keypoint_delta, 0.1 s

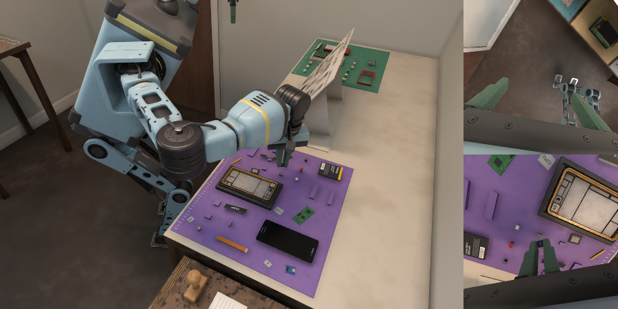R 150 629 651, 0 100 0, -99 0 -16, 11. L 6 480 1451, 0 100 0, 1 0 -100, 110. Base. Camera 689, 0 68 74, 100 0 0

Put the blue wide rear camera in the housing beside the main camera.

R483500471492501508508501490 L500500500 B500500500
